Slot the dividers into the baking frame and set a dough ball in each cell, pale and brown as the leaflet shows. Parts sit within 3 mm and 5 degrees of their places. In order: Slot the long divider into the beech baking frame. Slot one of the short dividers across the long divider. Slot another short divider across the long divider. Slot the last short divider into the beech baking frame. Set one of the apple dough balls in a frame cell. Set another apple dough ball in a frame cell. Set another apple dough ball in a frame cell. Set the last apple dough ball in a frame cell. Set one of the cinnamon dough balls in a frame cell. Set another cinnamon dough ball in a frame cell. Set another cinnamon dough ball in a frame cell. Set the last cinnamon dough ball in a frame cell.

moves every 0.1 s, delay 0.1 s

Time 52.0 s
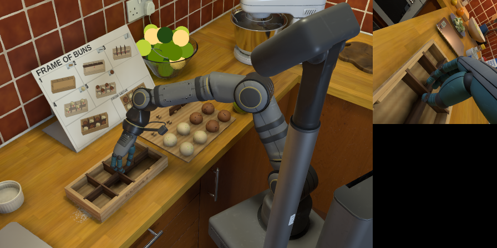C539 R455713463493599508437502423017t513524605i521554605m506554605e544643460

R523492551498525500500
R523497553498526500500
R523499554498527500500
R523500554498527500500
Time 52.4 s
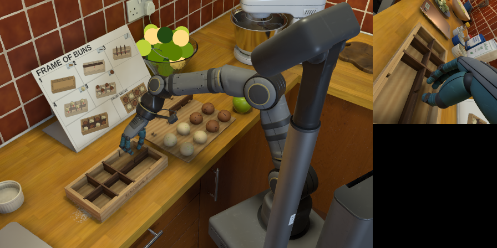C539 R461709478495600507419500441017t513524605i521554605m506554605e550640459

R523500553498527500500
R524499553498527500500
R524499554499527500500
R524499554499527500500
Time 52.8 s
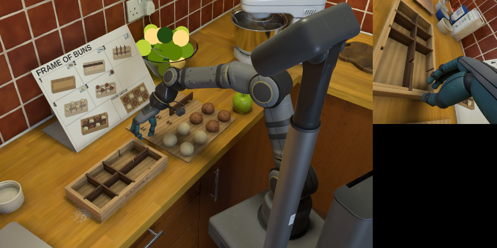C539 R469709496497600505405499470017t513524605i521554605m506554605e554639459

R523500554499527500500
R523500553498527500500
R523500553498527500500
R524499554498527500500
